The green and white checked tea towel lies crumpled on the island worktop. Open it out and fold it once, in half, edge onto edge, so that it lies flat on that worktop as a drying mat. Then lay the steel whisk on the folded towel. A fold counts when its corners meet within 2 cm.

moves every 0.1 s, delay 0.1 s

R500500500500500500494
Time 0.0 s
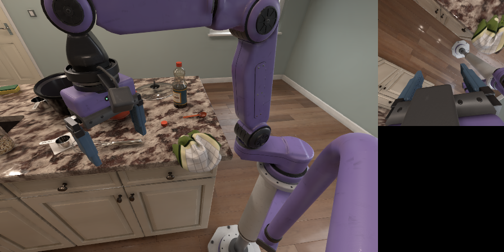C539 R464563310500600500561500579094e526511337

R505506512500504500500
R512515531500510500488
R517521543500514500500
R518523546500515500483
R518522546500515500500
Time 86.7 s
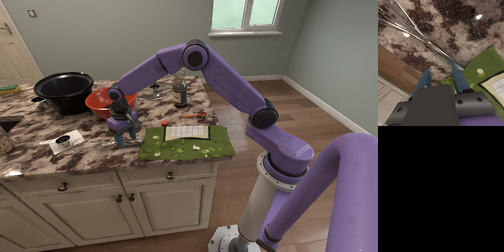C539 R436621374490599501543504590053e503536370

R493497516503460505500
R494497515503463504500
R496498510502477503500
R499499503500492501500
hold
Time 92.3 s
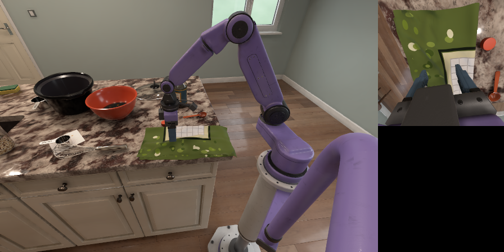C539 R481622385500600500488500599070e531520378

hold
hold
R500510499
R500521499
R501525498e489513502
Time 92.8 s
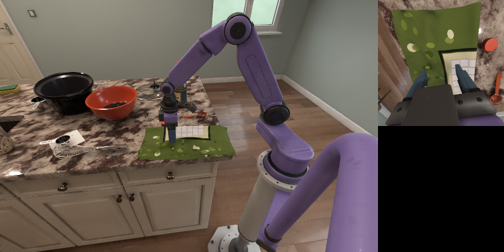C539 R481626385500600500488500599070e529522378

R499523499
R493514501
R486504501500499500500
R483501501500498500500
R483501501500498500500
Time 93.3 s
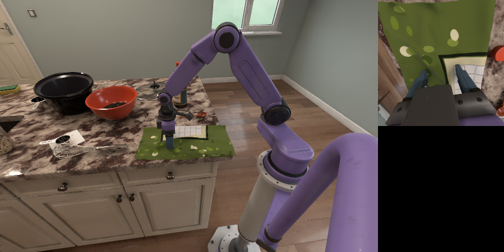C539 R477632385500600500487500599070e524527379

R483501501500498500500
R484501501500498500500
R490501501
hold
hold
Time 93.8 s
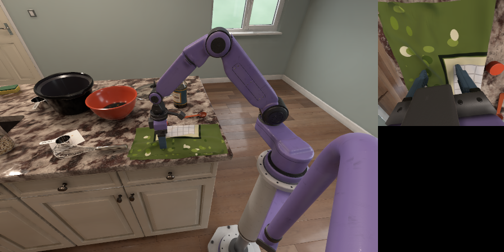C539 R469632386500600500485500599070e519530379

hold
R500501500500500500508
R500501499500500500511
R500501498500499500500
R501501497500498500511
R501501496
R501501496500499500500
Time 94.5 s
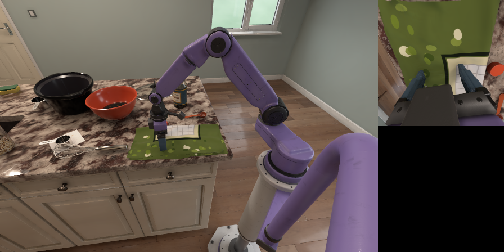C539 R470632385500600500483500599085e519530378

R501501497500499500500
hold
hold
R504486499500501500500
R509473497500505500490
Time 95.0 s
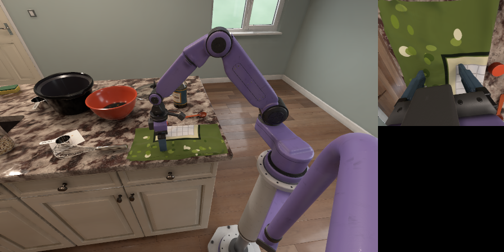C539 R470630384500600500483500598085e520528378

R521476493500515500492
R533488489500524500484
R541497486500530500500
R546501485500532499484
R547501485499532499500
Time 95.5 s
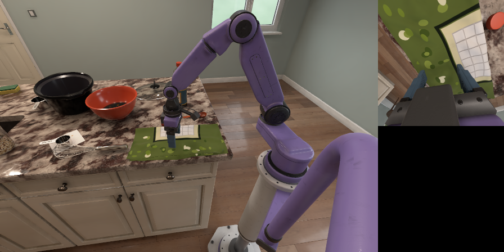C539 R489624378500600501527500596063e535518374

R547501485499532500489
R547502484500532500500
R547502484500532499492
R547502485500532499500e534494495
R544502486500530500500e534496496
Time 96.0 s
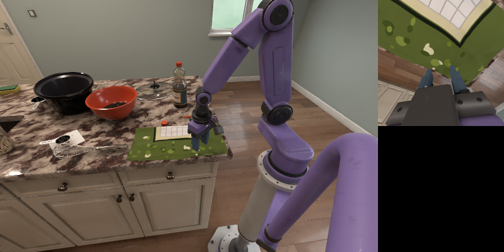C539 R515625369500600500577500563044e553512371

R527501491499519500500
R508500497
R501500499500501499500
R500500500
hold
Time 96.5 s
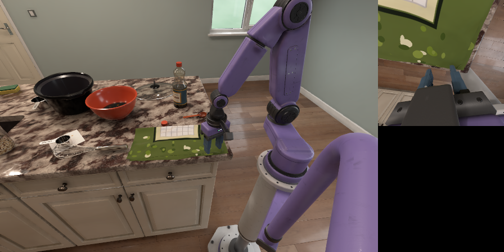C539 R522625367500600500587500549044e558511370

R498501500500501500512
R495507499500505499500
R492514498500508499513
R495517499501506499500
R498517500501503499506
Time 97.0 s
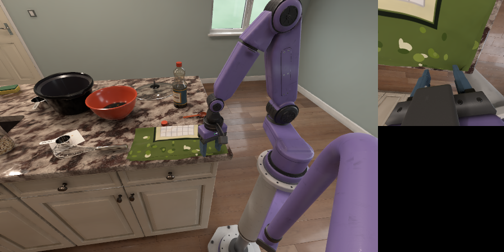C539 R520630367502600501591498542057e551513370

R500511500
hold
R502502500500501500500
R504502500500503500505
R505501500500504499500
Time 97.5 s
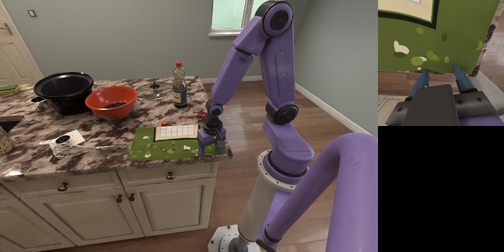C539 R520632367501600501592498540068e548514369

R504501500500503499500
hold
hold
hold
R501498500499500501500
R502496500
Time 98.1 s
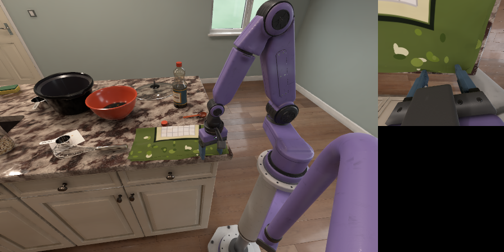C539 R521632367501600500593499536068e549514369

R505496500500500501500
R510498500500500501500
R511500500
R511501499
R510502499499500501500
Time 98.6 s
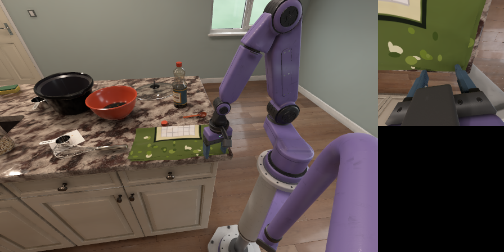C539 R526631367499600500593501536068e554513370

R507501499
R499487501500500500500
R492475503501500498500
R493481502
R498493501
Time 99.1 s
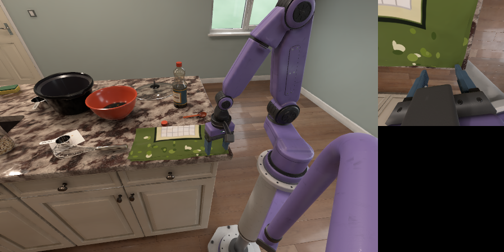C539 R525624367500600500593500536068e561510371

hold
hold
R498505500500501500506
R497510500500502500511
R497512499500503500500
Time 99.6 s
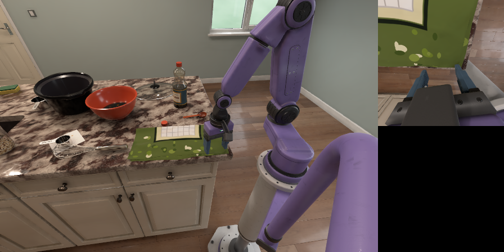C539 R524626367500600500594500535076e558511370

R498511499500503500500e489506498
R502510500500503499500
R505510500501504498500
R504508499501503498500
R502505499500501499505
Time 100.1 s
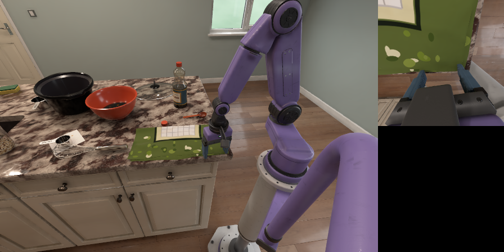C539 R525632367503600501596497529079e552514369

R501503500
R501503500500500499500
R501502500
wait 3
R501502500500500499500
R502502500500501499504
